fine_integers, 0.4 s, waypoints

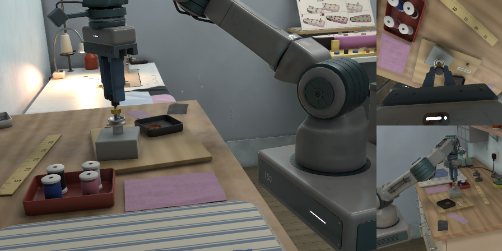R 500 -34 126, 0 -1 -100, 36 -93 1, 22. Camera 609 788 310, -27 -91 -30, -95 30 -5
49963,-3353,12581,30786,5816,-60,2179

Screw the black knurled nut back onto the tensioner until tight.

49982,-3351,12020,31079,4132,1,1579
